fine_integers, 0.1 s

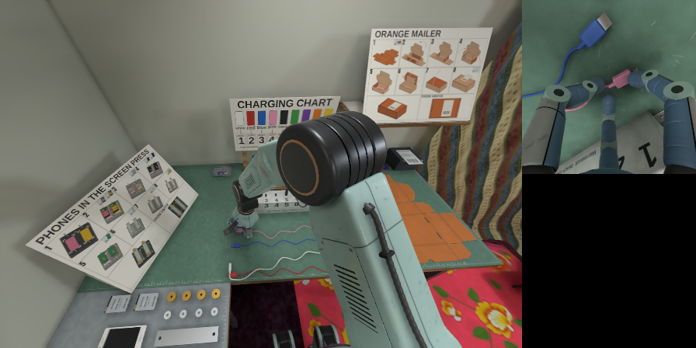R 425 224 19, 3 10 -99, 96 27 6, 27, tips 0 -15 147, 29 17 146, -14 8 147. Base. Camera 55 201 695, 70 -8 -71, -12 -99 0
42501,22435,1938,-18655,-24779,-1522,2700,0,-1522,14688,2888,1726,14623,-1361,770,14662,0,0,0

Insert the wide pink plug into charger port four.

42524,22583,1638,-18637,-24796,-1525,2741,0,-1514,14687,2858,1716,14712,-1307,812,14660,2,16,3
